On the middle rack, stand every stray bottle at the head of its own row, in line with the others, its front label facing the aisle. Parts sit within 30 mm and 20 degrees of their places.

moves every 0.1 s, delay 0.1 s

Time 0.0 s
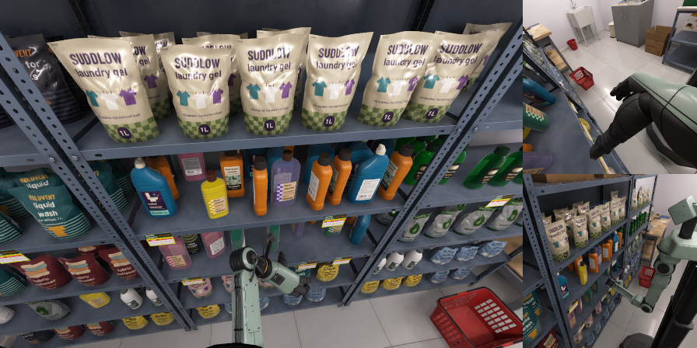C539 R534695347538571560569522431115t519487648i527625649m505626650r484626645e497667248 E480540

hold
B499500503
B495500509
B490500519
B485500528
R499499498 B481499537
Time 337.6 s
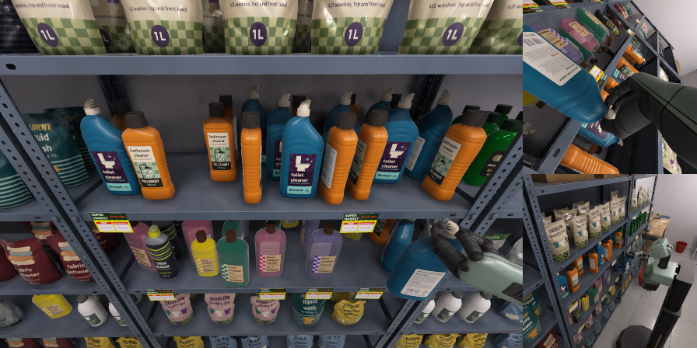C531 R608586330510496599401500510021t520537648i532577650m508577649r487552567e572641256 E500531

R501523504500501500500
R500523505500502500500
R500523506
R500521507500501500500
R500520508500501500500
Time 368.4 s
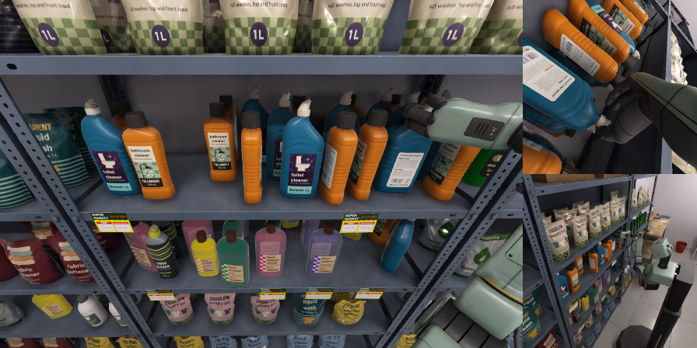C531 R601530368520496598402500520050t519522649i530591650m508591650r487549579e586603288 E500531

R498500478500499500500
R498500486
R500500493
R500499498
hold
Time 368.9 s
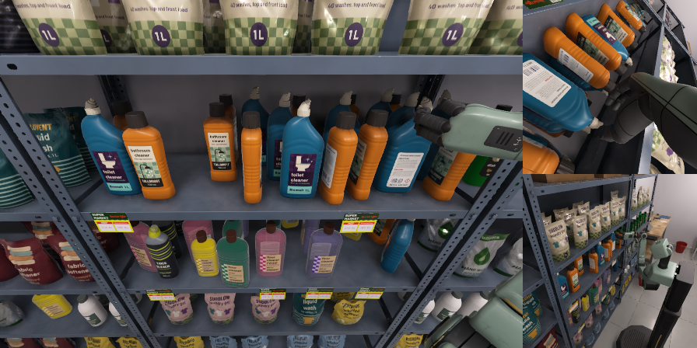C531 R600530360519496598402500519050t519522649i530591650m508591650r487549579e588605282 E500531

hold
hold
R499500497
R499501492500501500500
R500504483500502500500
R500510475500503500500
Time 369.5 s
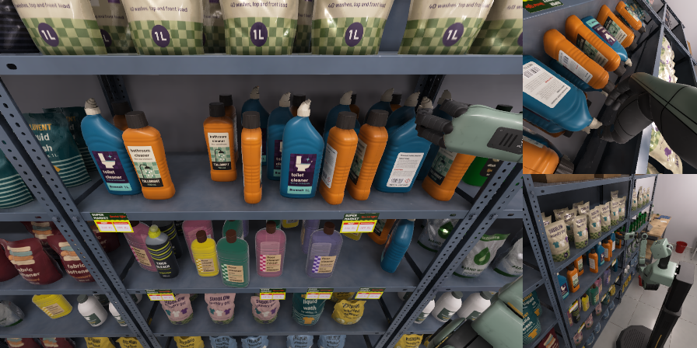C531 R600530357520496598402500520050t519522649i530591650m508591650r487549579e588606281 E500531

R500520470500505500500
R501530469500507500500
R502538473500508500500
R503544478500509500500
R504547483500510500500
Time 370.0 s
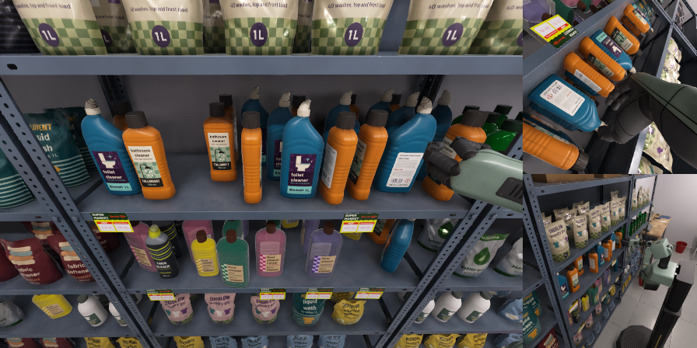C531 R601545341532496594405500532050t519522649i530591650m508591650r487549579e585621269 E500531

R505547487500510500500
R505548490499510500500
R505549492499510500500
R505550496500511500500
R506549500500511500500
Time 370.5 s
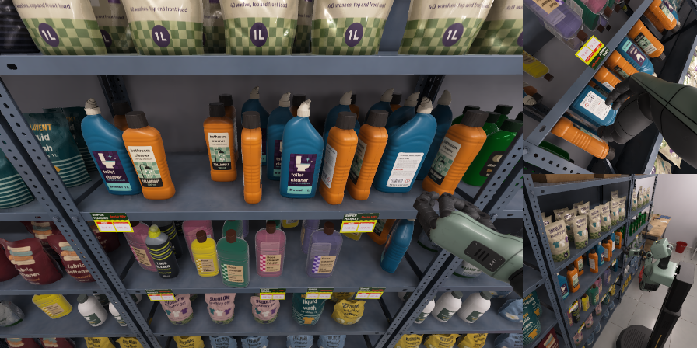C531 R605573335551496586414500551050t519522649i530591650m508591650r487549579e568645259 E500531

R506549504499511500500
R506550507499511500500
R506549512500511500500
R507546517500511500500
R509541525500511500500
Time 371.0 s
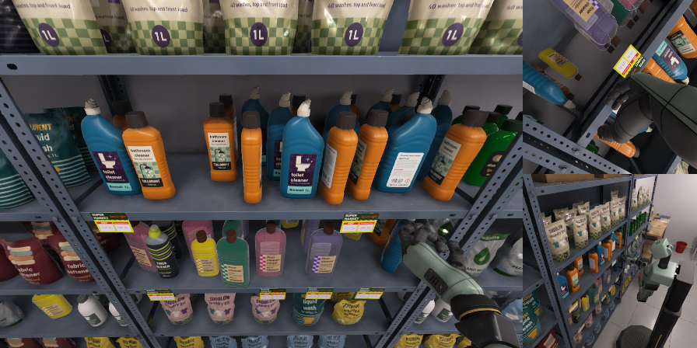C531 R609600338568496573427500568050t519522649i530591650m508591650r487549579e543661255 E500531

R511535533500512500500
R512527539500511500500
R511521542500509500500
R510513537500507500500
R508508530500505501500
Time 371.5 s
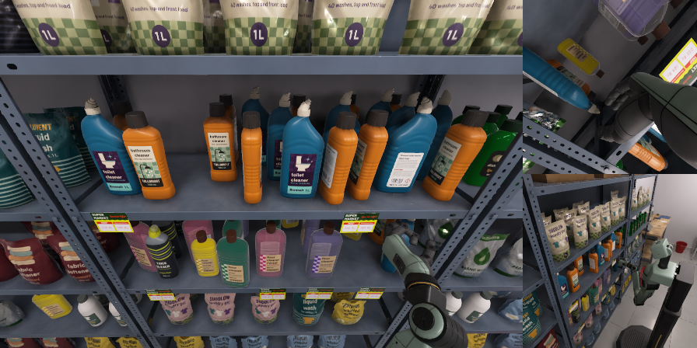C531 R616617357581495558442500581050t519522649i530591650m508591650r487549579e531665258 E500531

R506504520500503501500
R503501511500502500500
hold
R500499501
hold
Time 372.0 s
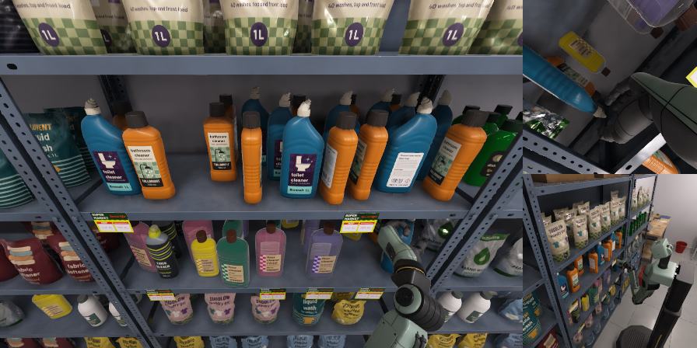C531 R618618364584496554446500584050t519522649i530591650m508591650r487549579e531664263 E500531

hold
R501500503
R502501506
R504502512
R507502518500501500500
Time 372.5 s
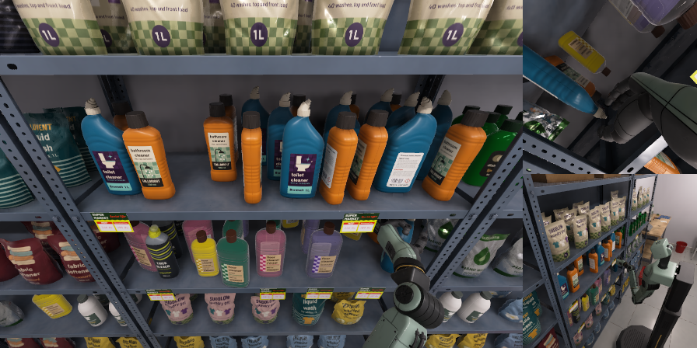C531 R619619366584496554446500584050t519522649i530591650m508591650r487549579e532663264 E500531

R511502522500502500500
R514502524500502500500
R515501521500502500500
R513500516t500502500i500498500m500498500
R509499510500501500500t500506500i500495500m500494500
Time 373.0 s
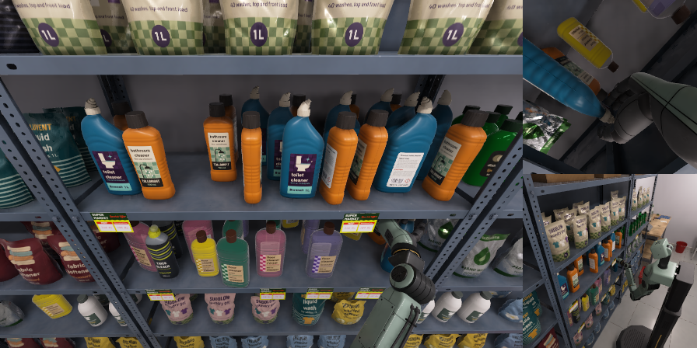C531 R626620378586496551449500586050t519522649i530591650m508591650r487549579e537659271 E500531

R505499506t500509500i500492500m500491500
Rt500511500i500490500m500489500
R500499500t500511500i500489500m500489500
Rt500511500i500489500m500489500
Rt500501500i500499500m500494500
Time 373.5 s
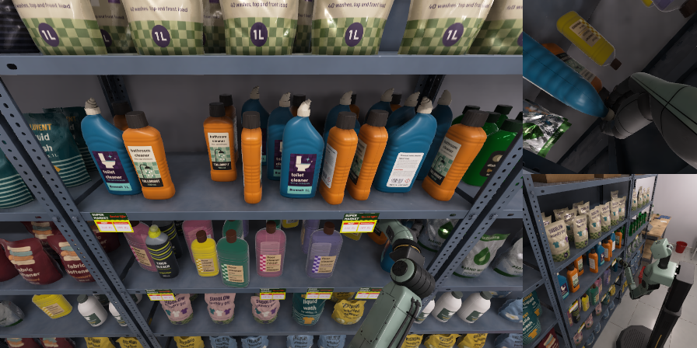C531 R628620380586496551449500586025t520534649i531579650m508577650r487549579e539658273 E500531

Rt500505498i500496499m500498499
Rt501517494i499492497m500494496r500500497
Rt502528490i498486495m500489494r500500496
Rt502529490i498484495m499487494
Ri498483495m499487494r500500497
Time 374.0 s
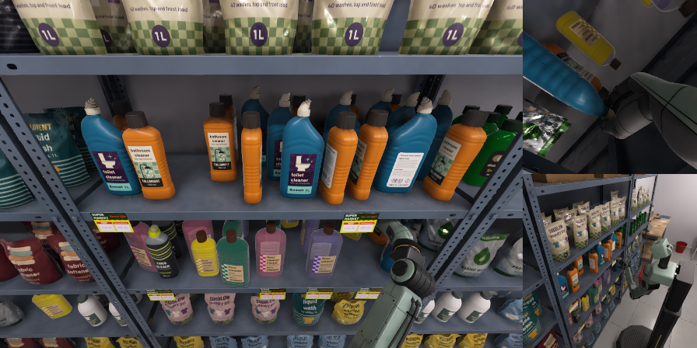C531 R628619380586496551449500586021t520537648i531578650m508575650r487549576e539658273 E500531

Rr500500497
R499499500500500500500r500500497
R500496500r500501497
R500493500r500501497
R500491499500499500500
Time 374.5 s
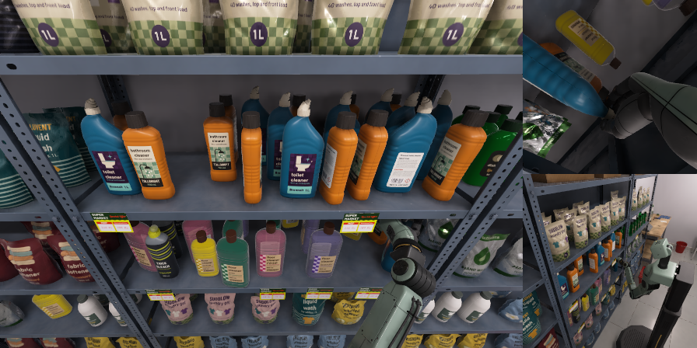C531 R629619380586496551449500586020t520536648i532577650m508574649r487549572e539657273 E500531

R500489498m500488495r500501497
R500490497501497499500
R499493496500495499500
R500494494500493500500t500528490m499489496r500501498
R500494493501491500500
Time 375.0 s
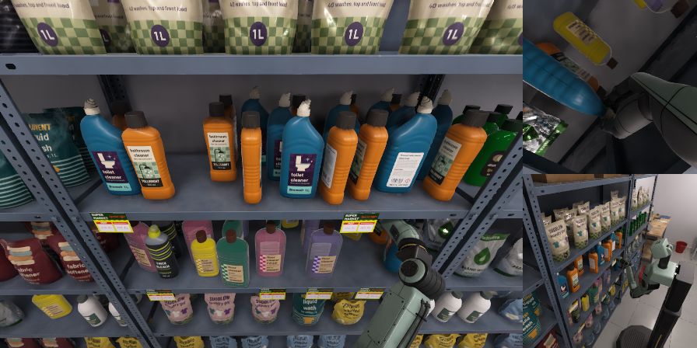C531 R628617379583497556444500583020t522536648i532577650m509573649r487551568e541657273 E500531

R500496491500489500500
R500497490500487499500
R500497490500485499500
R501498490500484500500
R501497490500485500500
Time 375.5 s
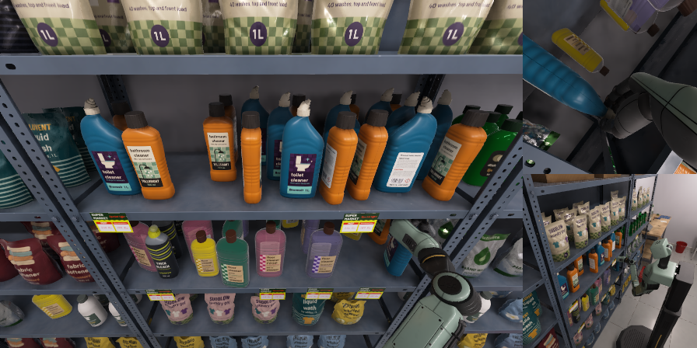C531 R628616375567496574426500567020t522537648i532577650m508574649r487551567e548654270 E500531

R500496490500486500500
R500497492500488500500
R500497494501490500500
R500498495500492500500t498528490
R500499496500494500500
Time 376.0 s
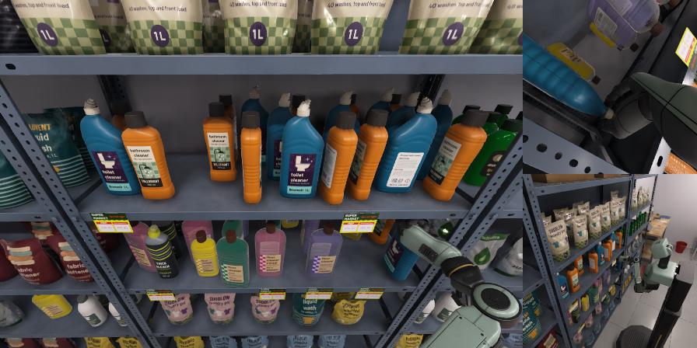C531 R628616372548496588412500548020t522537648i532577650m508573649r487551567e557649269 E500531

R500500497500496500500
R499501498
R499503499
R499504499
R499503499
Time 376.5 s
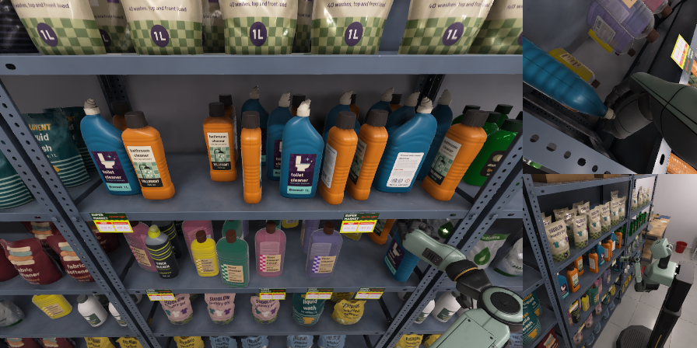C531 R627618371544496590410500544020t521537648i532577650m508574649r487551567e560648269 E500531

R499503499t499521493i497487496m500492497
R499503498t500507498i499496499m500497499
R500503498t501500500i501500500m500500499
Rt501500500i501501500m500501500
Rt501500500i500501500
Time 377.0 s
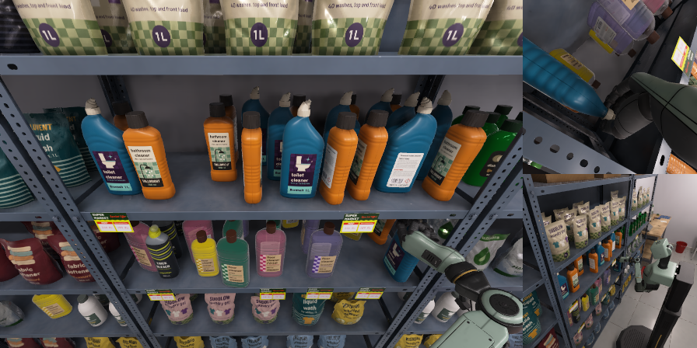C531 R628619371544495590410500544023t521535649i532578650m508575650r487551567e560648269 E500531

Rt500500499i500501500m500501500
Rt500498500i500503500m500503500
Rt500494499i500506499m500508499r500499504
Rt499490500i499508500m500513500r500498506
Rt499486500i499509500m500512500r500499506
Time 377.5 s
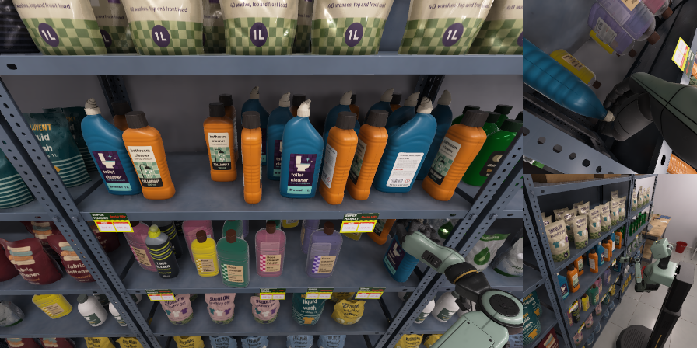C531 R628620371544496590410500544034t521530648i532584650m508581649r487551569e559648269 E500531

Rt499492500r500499507
Rt499497500r500499506
Rt500501500r500499505
hold
Rt500501500r500500502
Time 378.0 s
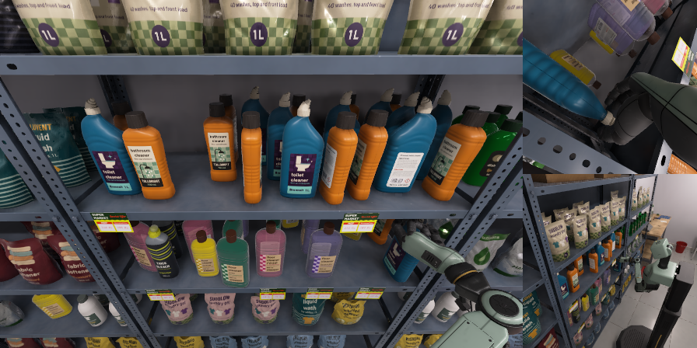C531 R628620371544496590410500544051t520521649i531591650m508591650r487549578e559648269 E500531

Rr500500501
hold
hold
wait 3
R499500497
R498500494
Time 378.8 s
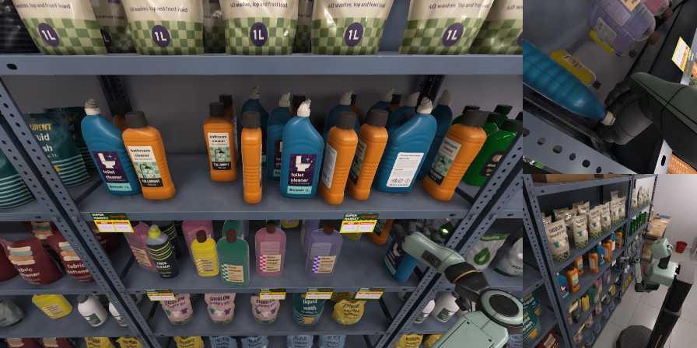C531 R628620371544496590410500544051t520521648i531591650m508591650r487549580e559648269 E500531

R496500488500501500500
R493500482500502500500
R492501476
R492500472
R494500473
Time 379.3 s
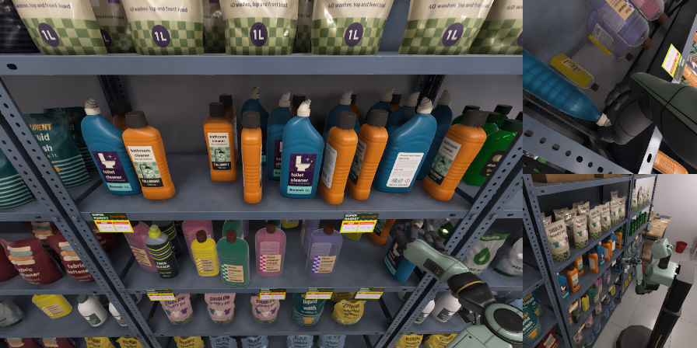C531 R625620362545496589411500546051t520521648i531591650m508591650r487549580e555652264 E500531

R496500478
R497499487
R498500493
hold
hold
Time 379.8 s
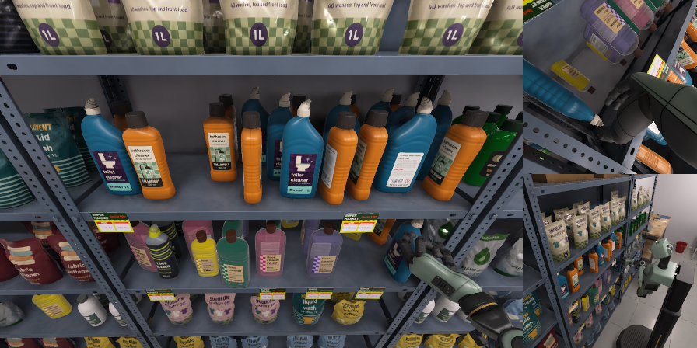C531 R623620352545496589411500545051t520521648i531591650m508591650r487549580e553655259 E500531

R500499500
hold
hold
R500500501500501500500
R499500503500503500500
R498500506500506500500
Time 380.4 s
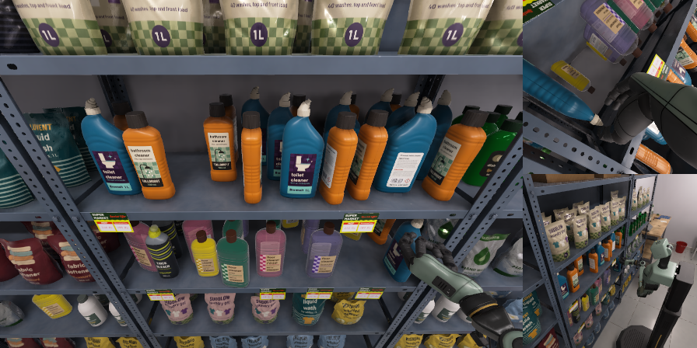C531 R623620352546496589411500546051t520521648i531591650m508591650r487549580e552655259 E500531

R496500508500509500500
R495500511500513500500
R494500513500516500500
R494500514500517500500
R494500515500517500500
